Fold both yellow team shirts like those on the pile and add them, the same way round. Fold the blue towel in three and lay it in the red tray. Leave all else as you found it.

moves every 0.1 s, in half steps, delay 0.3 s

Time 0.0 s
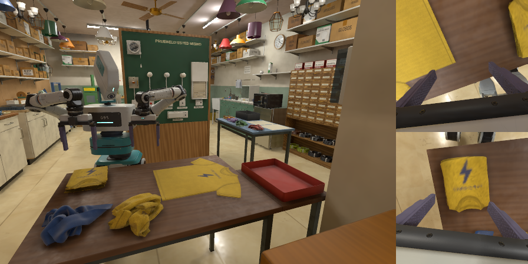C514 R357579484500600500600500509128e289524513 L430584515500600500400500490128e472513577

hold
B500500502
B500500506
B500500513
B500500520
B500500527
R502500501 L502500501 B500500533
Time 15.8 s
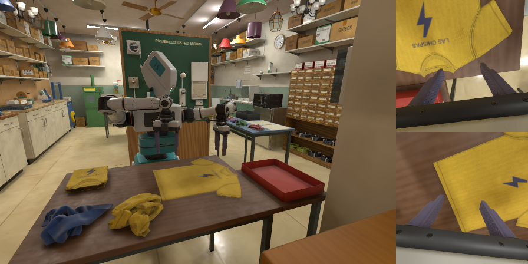C514 R462591498500600499598500479088e386526501 L539603538500600501466500594088e564540608

R476548512500538500500e475504497 L502528501
R476546512501540498492 L500526500500500500492
R476544512500538500500 L500526500
R477542511500538500492 L501524498500500500492
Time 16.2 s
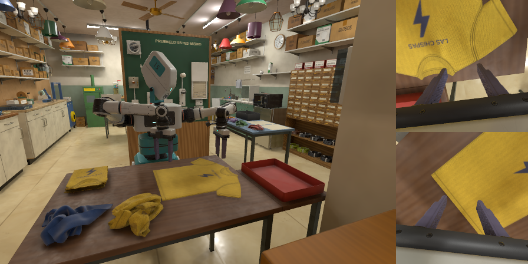C514 R456602501500600500588500452072e381528499 L539609538500600500466500594072e564542609

R479538511500538500500 L502522501
R479534509500538500492 L500520500500500500492
R485530507500538500500 L500518500
R487524506500538500492 L500514500500500500492
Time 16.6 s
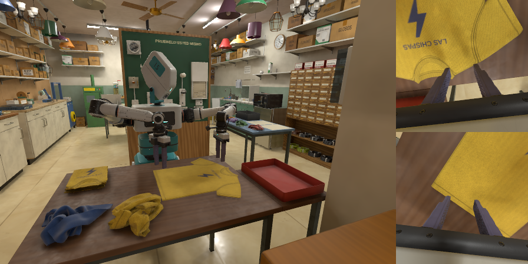C514 R451611503500600500570500428056e377530499 L539614538500600500466500594056e564543609

R492516505502538501500 L500508500
R495510502500536500500e499494502 L500506500
R497506501500522500500e499492502
hold
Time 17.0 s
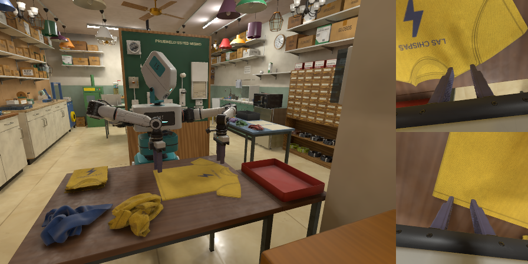C514 R448617505500600500546500411040e375531498 L539618538500600500466500594040e564544608

hold
R500500500500500500500
hold
hold
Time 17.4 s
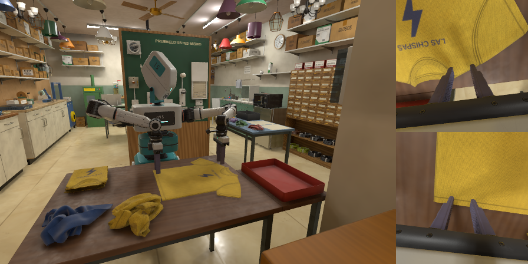C514 R447618505500600500534500406040e376530498 L539618538500600500466500594040e565544608

R500504500 L500504500
R500508500 L500508500
R500514500 L500514500
R498520499 L501518498
R498522499 L501520498
R500520500 L498520499
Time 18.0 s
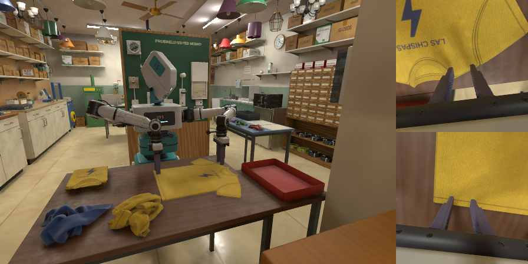C514 R447619505500600500534500406040e376530498 L539619538500600500466500594040e565545608

R500514500 L498516499
R500510500 L500512500
R500506500
R500506500
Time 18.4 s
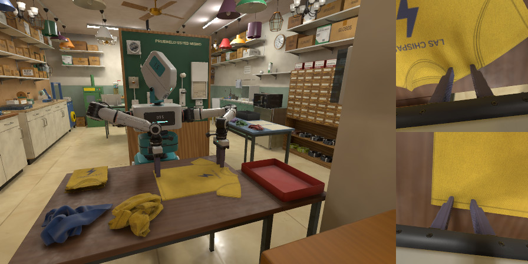C514 R447624505500600500534500406040e376532498 L539624538500600500466500594040e565546608

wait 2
R500506500500500500490 L500504500500500500490
R500506500500500500490 L500504500500500500490
R500506500500500500490 L500504500500500500490
R500506500502500501504
L502504501500500500504
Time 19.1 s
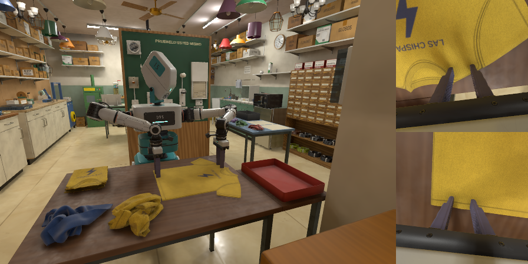C514 R447624505500600500534500406040e376533497 L539624538500600500466500594040e565546608

R500506500500500500500
hold
hold
R498506499500500500490 L500504500503500499490
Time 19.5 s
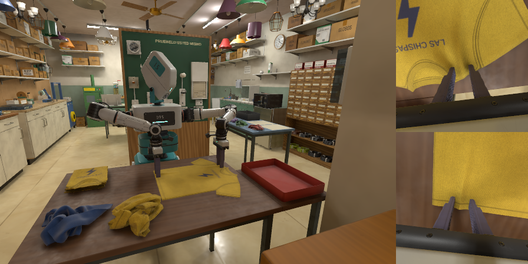C514 R447624505500600500534500406034e376533497 L539624538500600499466501594034e565546608

R498506499500500500490 L500504500503500499490
R500506500502500501490 L502504501500500500490
hold
R500506500500500500500 L501504503500500500504
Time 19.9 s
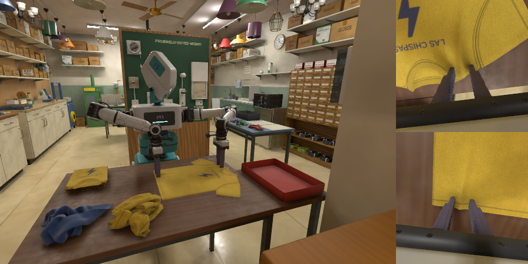C514 R447624505500600500534500406034e376533497 L539624538500600500466500594034e565546607

R497506501500500500504
hold
hold
R498506499500500500490 L500504500502500501492
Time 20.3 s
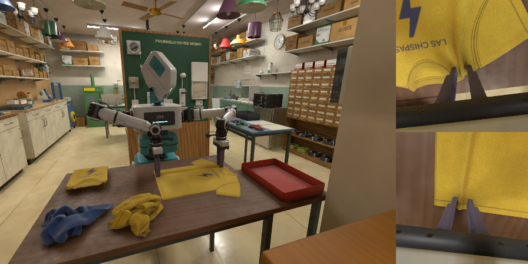C514 R447624505500600500534500406028e376533497 L539624538500600499466501594028e565546608

R498506499500500500490
R498506499500500500490
R500506500502500501497
R500506500502500501504
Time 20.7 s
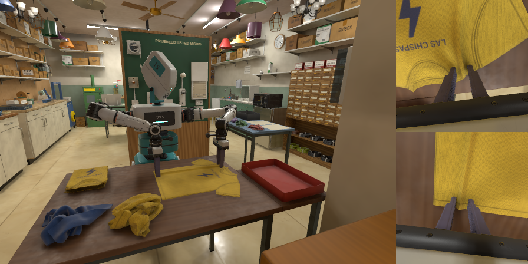C514 R447624505500600500534500406029e376533497 L539624538500600500466500594028e565546608

L502504501501500498503
hold
hold
R498506499500500500491 L499504502500500500491
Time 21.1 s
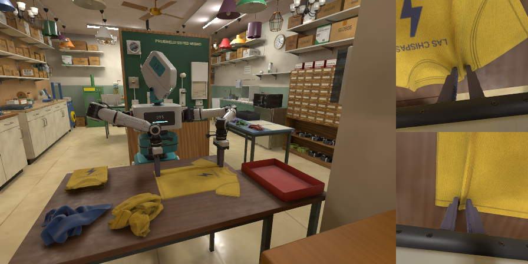C514 R447624505500600500534500406019e376533497 L539624538500600500466500594020e565546607

L499504502500500500490
L502504501502500501490
L502504501
R499504502499500502503 L500504500500500500504
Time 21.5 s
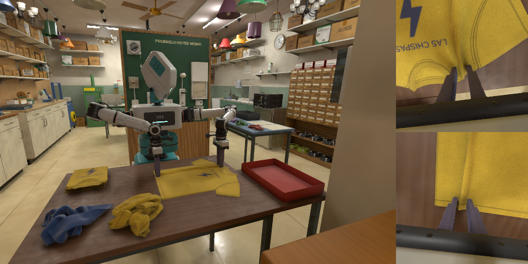C514 R447624505501600500534500406015e376533497 L539624538501600499466501594014e565546608

hold
R500506500500500500496 L501504503500500500491
L501504503502500501491
R497504501 L500504500502500501491
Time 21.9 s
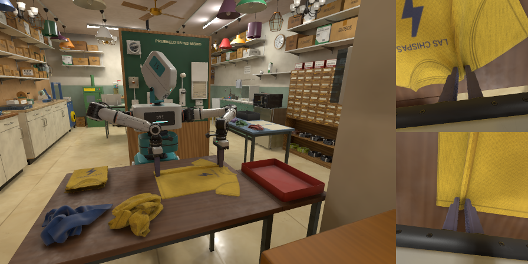C514 R447624505500600499534499406014e377533497 L539624537500600499466501594017e565546608

L500504500
L501504503500500500504
hold
R500504500502500501497 L502504501501500498494
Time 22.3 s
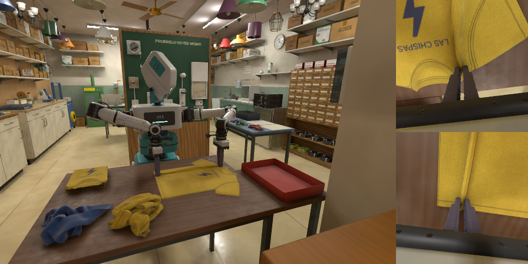C514 R447624505501600499534499406010e376533497 L539624537500600500466500594007e565546607

R500504500502500501497 L500504500501500498494
R500504500500500500503 L500504500502500501494
hold
L501504503500500500504
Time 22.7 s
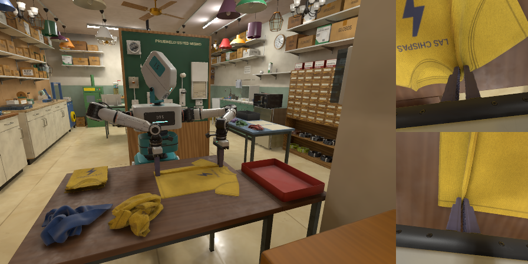C514 R447624505500600500534500406005e376533497 L539624538501600500466501594011e565546607

hold
R498504499502500501495 L502504501500500500495
hold
hold
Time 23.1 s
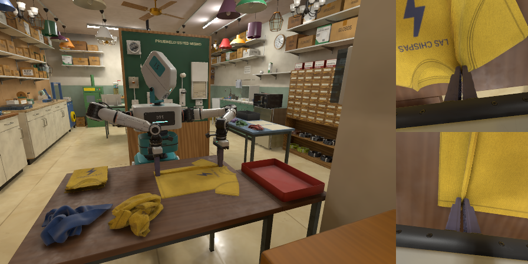C514 R447624505500600500534500406007e376533497 L539624538500600499466501594004e565546608

hold
hold
hold
hold
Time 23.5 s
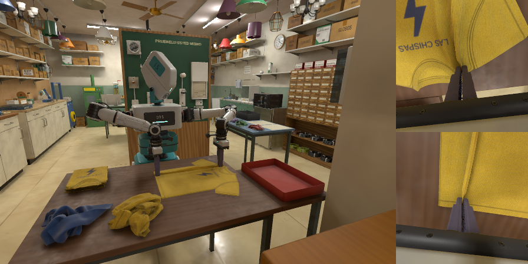C514 R447624505500600500534500406004e376533497 L539624538500600499466501594003e565547608

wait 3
R501498498 L502498501
R500492494 L503490497
R502480490 L505478493
R502468488 L504468489e496482492
R503460486 L505460487
R504456482 L507456486
R504454482 L508454484
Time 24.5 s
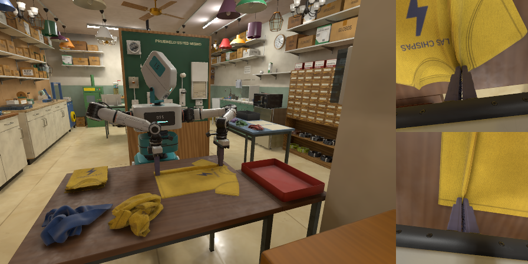C514 R447621504500600501534500406004e375532498 L540621537500600500466501594003e564545607

R505452481 L509452482
R506454479e503478510 L509454482
R506458479499500502500 L508458479501500498500
R507460477 L508460478
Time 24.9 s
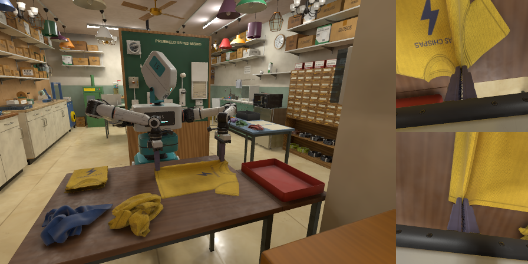C514 R448611500500600501534501406004e374528499 L541611533500600499466500594003e564541605

R508460473 L510460474e491476479
R509458469 L511458470
R513456466498500499500 L513456466
R513456464 L513456464
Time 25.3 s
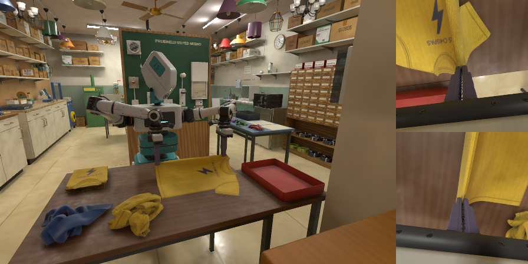C514 R450602495500600501534501406004e376525501 L543602528500600500466500594003e562537600

R512456462 L514456463
R512458462 L514458463
R513462464 L511460464
R512466468 L512466468
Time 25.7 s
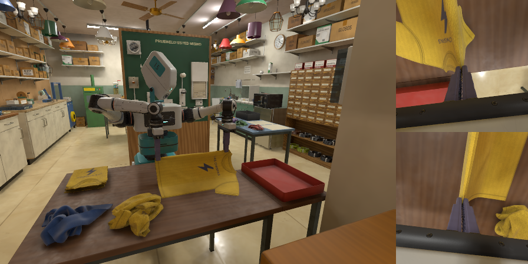C514 R453592488500600500534500406004e379523501 L546592521500600500466500594003e559533593

R510472474 L510472474
R507480481 L507480481
R505486487 L505488487
hold
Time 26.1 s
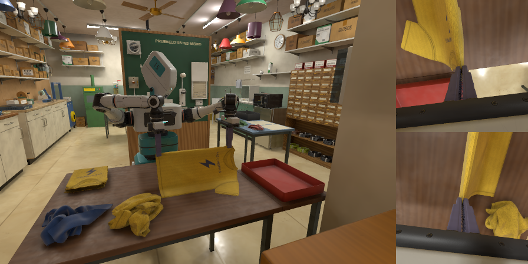C514 R455584480500600500534500406004e384522502 L548584514500600500466500594003e555530586

L501498498
hold
hold
hold
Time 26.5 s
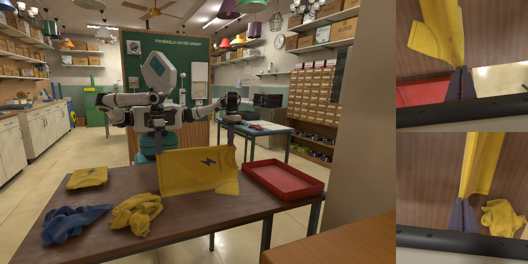C514 R456582478500600500534500406004e385521503 L549582511501600500466500594003e554530585

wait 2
R499504504 L499504504
R497508507 L497508507
R493514512 L496514516e507500515
R491518518 L495518519e509502521
R492520521 L493520523e511506521
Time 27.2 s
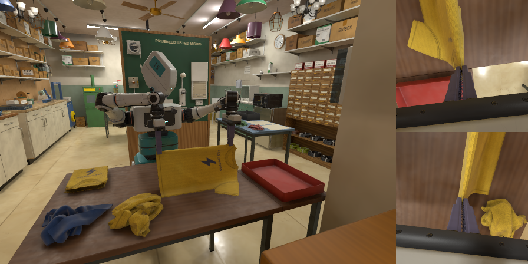C514 R456582479500600500534500406004e385522503 L549582512501600500466500594003e554530586

R492520522 L492522522
R492522522498500499500 L492522522498500499500
R492524522496500499500 L493522523496500499500
R491524524494500498500e480494501 L493524525494500498500
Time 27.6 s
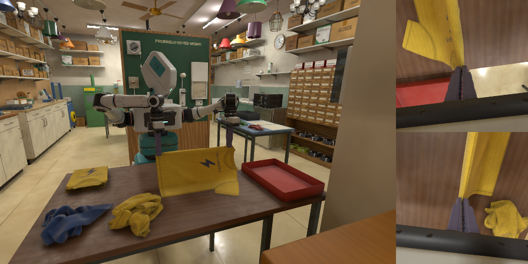C514 R455586482500600500534500406004e382522502 L548586515501600500466501594003e556531589

R490526526494500498500 L490526526494500498500
R490528526494500498500 L490528526494500498500
R489530528496500499500 L491530529496500500500
R489530530496500499500 L491530529496500500500
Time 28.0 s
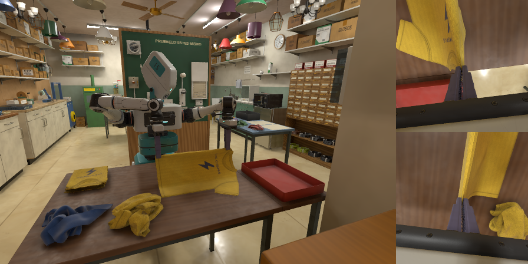C514 R453591488501600496534496406003e377522502 L546591521502600496466504594003e560534598

R489530530494500498500 L491530531494500498500
R489530530494500498500 L491530531495500496500
R489528528494500498500 L489530530494500498500
R489528528494500498500 L489530528496500499500
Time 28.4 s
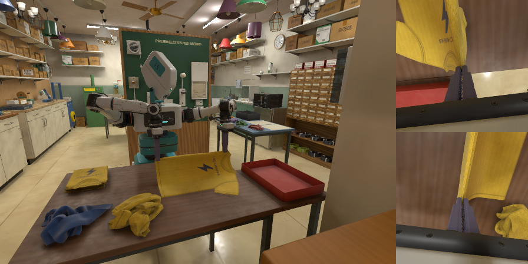C514 R450598494503600492534492406003e373522502 L544598527503600492466509594003e563538606

R489528528494500498500 L491528529494500498500
R490528526494500498500 L492528527494500498500
R490528526493500497500 L492528527493500497500
R490528526491500496500e503492503 L490528526493502497500
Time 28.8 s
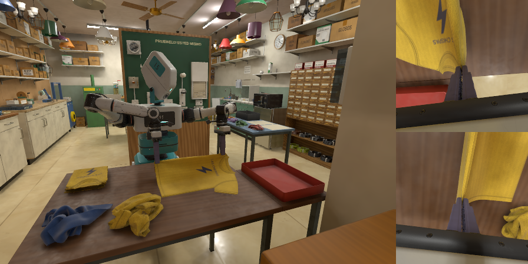C514 R448604500505599488534487407003e372523502 L541604534505599488467513593003e564542613

R490528526491500496500e505490504 L490528526491500496500
R490526526493500497500 L492528527491500496500
R490526526492500499500 L492526527493500497500
R491524524492500499500 L491524524493500497500
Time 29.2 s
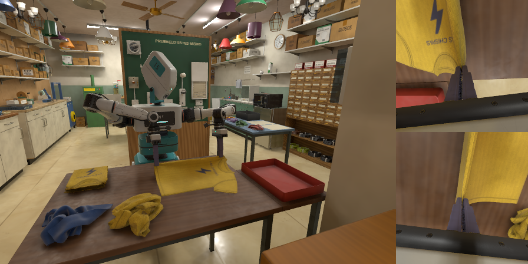C514 R446611506507598482533480408003e372522502 L539610539507598482467519593003e565547621

R491524524491500496500 L492524522491500496500
R490522522491500496500 L494522521491500496500
R493518519493500497500 L494518521493500497500
R493514519494500498500 L495514519494500498500
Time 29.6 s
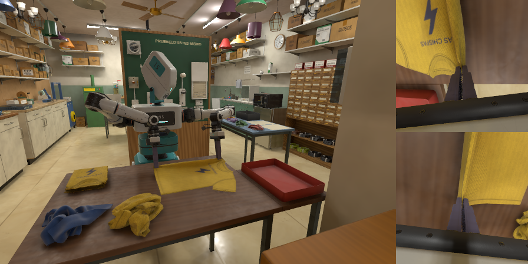C514 R444616512509597476533474409003e375521502 L537616545509596475468526591003e564551630

R493512519496500499500 L494512517496500499500
R494512517 L494512517
R494512515498500499500 L494510515498500499500
R493508512496500499500 L495508513496500499500
